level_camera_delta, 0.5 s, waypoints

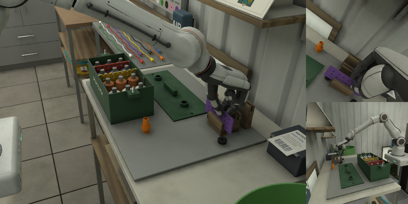R 223 512 789, 11 99 5, 92 -12 38, 0, tips 21 55 176, 34 77 178, 9 77 178, -14 57 86, -30 57 77. Base. Camera 612, 0 52 85, 100 0 0

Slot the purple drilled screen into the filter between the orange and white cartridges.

R500491500500500500499t501511496i499494498m500495498r500501496l499502495 B500500500
